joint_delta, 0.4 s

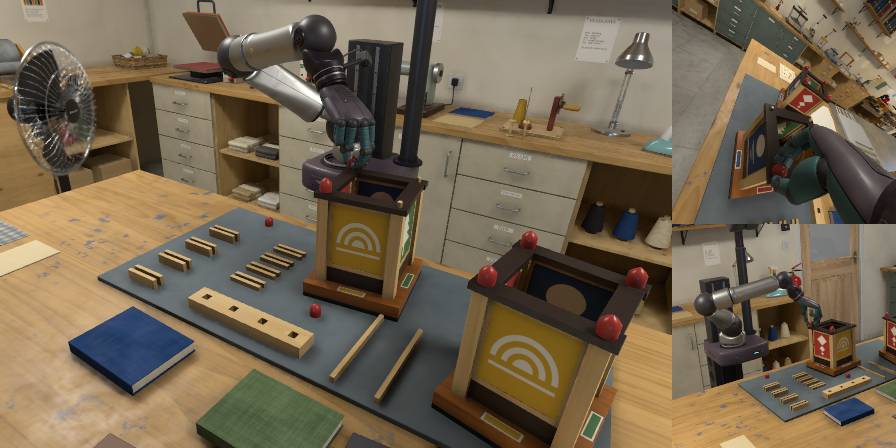R joints 40 58 109 97 -54 65 -1, 456 233 230, 0 0 -100, 38 92 0, 15, tips 15 30 125, 24 59 126, 7 61 126, -10 42 58, -21 41 53. Torso joints 615. Base. Camera 1188 608 493, -79 -44 -44, -50 86 5

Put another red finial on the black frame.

R511488524478522529488518t500493500i500511500m500510500r500497504l500499504 B500500500
